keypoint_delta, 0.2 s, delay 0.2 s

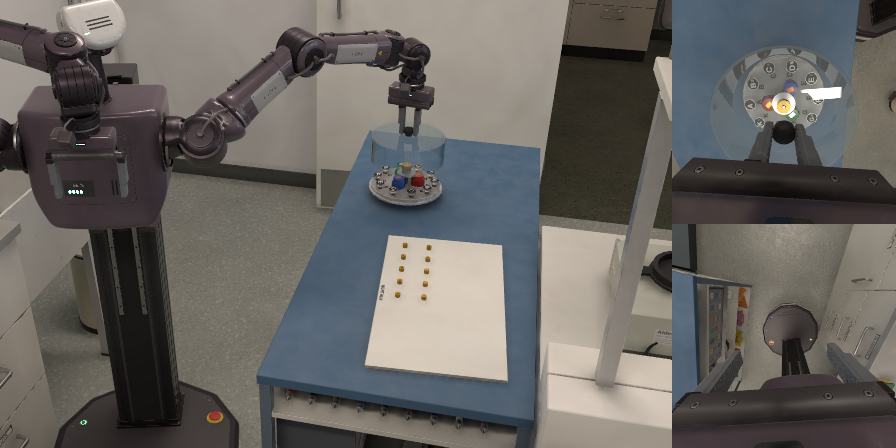R -450 735 1352, 0 100 0, -100 0 -7, 110. L 204 884 1978, 0 100 0, -93 0 37, 27. Base. Camera 1952, 1 51 86, 100 -1 0

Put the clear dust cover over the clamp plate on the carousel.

R500500500 L500514500526500490476500510 B500500500
